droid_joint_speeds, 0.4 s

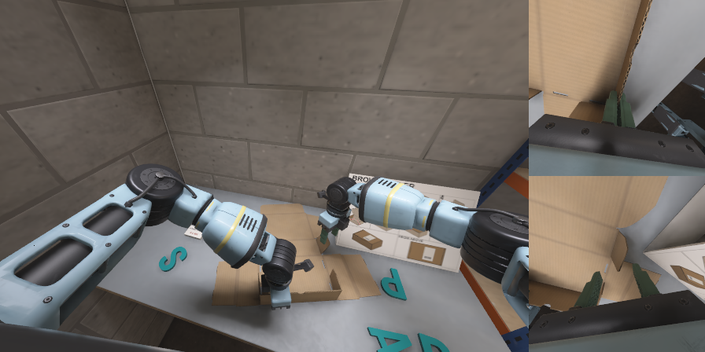R joints 86 26 -99 70 88 -77 5, 519 -182 102, -7 -1 -100, 65 -76 -4, 54. L joints 93 6 -122 102 78 -59 21, 318 -2 56, 0 -1 -100, -98 -20 0, 3. Torso joints 519. Base. Camera 94 10 660, 81 9 -58, 11 -99 0

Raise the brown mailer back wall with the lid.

[-0.04, -0.16, 0.07, -0.37, 0.05, -0.08, 0.51, 0.61, 0.00, 0.00, 0.00, 0.00, 0.00, 0.00, 0.00, 1.00, 0.000, 0.000, 0.000, 0.000]
